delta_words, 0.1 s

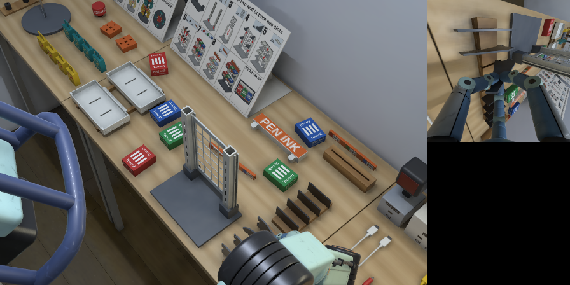R 121 1120 569, -44 70 56, 0 -62 79, 5, tips 0 -8 146, 10 5 145, -10 7 146. Base. Camera 2062, -1 79 62, 100 1 0

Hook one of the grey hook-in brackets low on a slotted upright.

R up 28 away 1 tipaway 0 close 2t500501500i500501500m502498499 B500500500
